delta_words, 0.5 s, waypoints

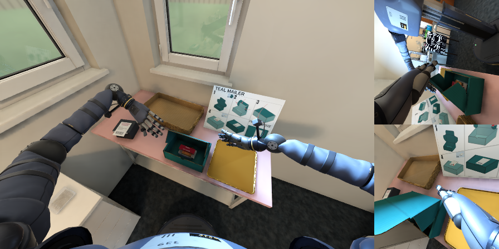R 162 524 330, -88 45 -16, 7 46 88, 28, tips 56 104 75, 26 139 102, 4 153 102, -17 145 98, -40 123 86. L -163 460 418, 56 80 22, -52 13 84, 30, tips 57 -103 74, 26 -144 97, 4 -153 102, -17 -145 97, -39 -122 85. Base. Head 2 48. Camera 1462, 0 74 67, 100 0 0

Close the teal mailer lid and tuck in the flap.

R left 91 down 41 away 52 tipaway 3 ccw 26 tipright 8 close 1t500500499i500502497m500500500r500500500l500500500 L right 100 up 1 near 35 tipnear 1 close 1t499499500i500500500m500500501r500500500l500500501 E501500
